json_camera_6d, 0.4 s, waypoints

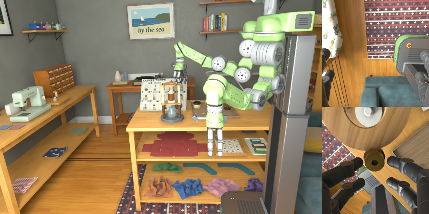R 149 -186 1773, 5 95 31, 69 -26 68, 34, tips 18 -25 146, 18 25 147, -18 25 146, -18 -25 146. L 222 161 989, 5 95 30, 14 -31 94, 126, tips 18 74 147, 18 -74 147, -18 -74 147, -18 74 147. Base. Camera 685, -5 -95 -31
{"right": {"position": [0.149, -0.186, 1.773], "rotation": [-0.726, -0.175, 0.665, 0.686, -0.260, 0.680], "gripper": 0.034, "thumb": [0.018, -0.025, 0.146], "index": [0.018, 0.025, 0.147], "middle": [-0.018, 0.025, 0.146], "ring": [-0.018, -0.025, 0.146]}, "left": {"position": [0.222, 0.161, 0.989], "rotation": [-0.989, 0.000, 0.149, 0.142, -0.306, 0.941], "gripper": 0.126, "thumb": [0.018, 0.074, 0.147], "index": [0.018, -0.074, 0.147], "middle": [-0.018, -0.074, 0.147], "ring": [-0.018, 0.074, 0.147]}, "base": [0.000, 0.000, 0.000]}

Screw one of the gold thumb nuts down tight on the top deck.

{"right": {"position": [0.149, -0.186, 1.774], "rotation": [-0.732, -0.173, 0.659, 0.679, -0.261, 0.686], "gripper": 0.009, "thumb": [0.018, -0.013, 0.145], "index": [0.018, 0.010, 0.144], "middle": [-0.018, 0.011, 0.144], "ring": [-0.018, -0.011, 0.144]}, "left": {"position": [0.222, 0.160, 0.989], "rotation": [-0.989, 0.000, 0.149, 0.142, -0.306, 0.941], "gripper": 0.126, "thumb": [0.018, 0.074, 0.147], "index": [0.018, -0.074, 0.147], "middle": [-0.018, -0.074, 0.147], "ring": [-0.018, 0.074, 0.147]}, "base": [0.000, 0.000, 0.000]}
